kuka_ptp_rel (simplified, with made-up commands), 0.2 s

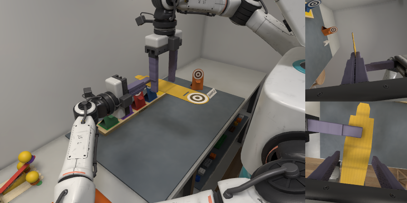R joints 117 15 -94 82 -65 97 67, 454 -39 1110, 0 0 -100, 0 -100 0, 86. L joints 62 36 -63 85 -28 49 8, 520 -31 1099, 0 -100 1, 0 1 100, 0. Torso joints 362. Base. Camera 102 443 1412, 54 -65 -53, -77 -64 -1

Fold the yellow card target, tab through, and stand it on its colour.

R: PTP_REL {A1 0.08, A2 -0.03, A3 0.06, A4 -0.12, A5 0.06, A6 0.12, A7 -0.05}
